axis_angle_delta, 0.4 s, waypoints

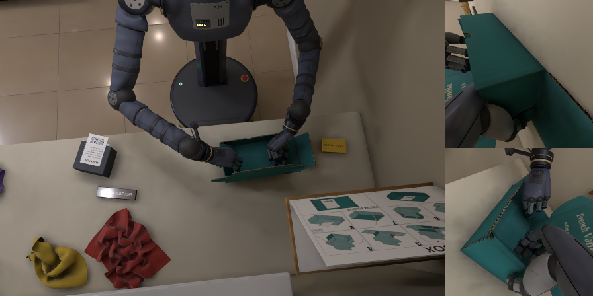R 558 14 52, 27 10 -96, -6 99 9, 37, tips 15 22 124, 21 74 125, 4 76 125, -12 72 121, -27 74 109. L 568 222 28, 81 17 -57, -11 99 13, 0, tips 14 -38 124, 24 -51 126, 7 -51 124, -10 -43 56, -22 -42 51. Base. Camera 801 -30 1279, -24 2 -97, 10 100 0

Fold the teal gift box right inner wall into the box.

right position: 1.0 -0.6 -1.2; rotation: -0.28 -0.95 -0.14 17.5; gripper: 2.8; thumb: 0.0 0.6 0.0; index: -0.1 -0.4 0.0; middle: 0.0 -0.4 0.0; ring: 0.0 -0.3 0.0; little: 0.0 -0.4 0.0
left position: 0.1 0.2 -1.0; rotation: 0.84 -0.39 -0.38 0.4; gripper: 0.0; thumb: 0.5 -3.2 -1.6; index: -0.4 1.6 -0.7; middle: -0.3 1.3 -0.7; ring: -0.1 0.0 -0.1; little: 0.0 0.0 0.0
base: 0.0 0.0 0.0
